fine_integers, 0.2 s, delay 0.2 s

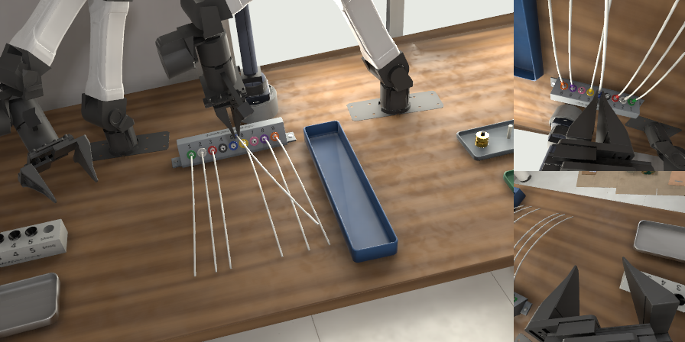R 317 -334 917, 62 38 -68, 56 -83 4, 75. L 196 -47 892, -10 4 -99, 15 -99 -5, 5. Camera 1098 -3 1542, -77 -1 -64, 9 99 -12
31744,-33412,91734,-25910,-8218,-11412,7500,19623,-4658,89233,-30817,-2343,1440,544

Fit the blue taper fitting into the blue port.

31745,-33412,91734,-25910,-8218,-11411,7500,18828,-4873,87845,-30415,-1626,1626,0
